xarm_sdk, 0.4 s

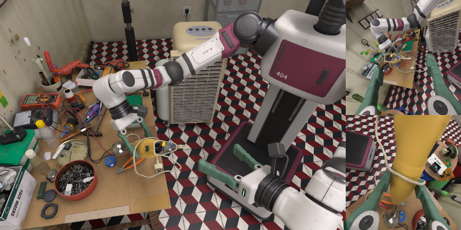R 539 -288 211, 6 60 -80, 100 -6 2, 54. L 505 -47 344, -25 -91 -33, -91 34 -23, 100. Camera 797 35 813, -52 -41 -75, -62 78 0
right.set_servo_cartesian([539.2, -288.3, 210.7, 178.5, -37.1, 87.2])
right.set_gripper_position(457)
left.set_servo_cartesian([504.7, -47.1, 343.9, -145.1, -66.4, -142.8])
left.set_gripper_position(850)

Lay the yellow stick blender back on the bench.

right.set_servo_cartesian([564.4, -324.6, 180.0, 175.2, -24.8, 100.2])
right.set_gripper_position(389)
left.set_servo_cartesian([506.5, -35.3, 350.7, -144.9, -66.5, -143.1])
